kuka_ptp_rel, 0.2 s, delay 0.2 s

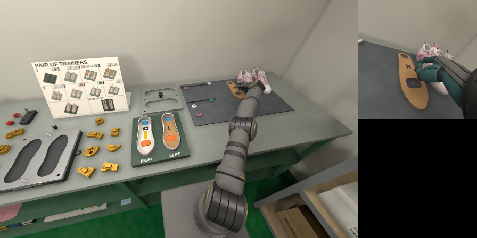R joints 34 71 -25 29 59 36 -21, 654 -404 853, 40 11 -91, 74 -62 25, 0, tips 27 65 79, 24 93 102, 5 34 54. Torso joints 420. Base. Head -12 48. Camera 17 141 1391, 65 -14 -74, -21 -98 0

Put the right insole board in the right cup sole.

PTP_REL {A1 -0.11, A2 -0.22, A3 0.15, A4 0.52, A5 0.11, A6 -0.22, A7 -0.33}
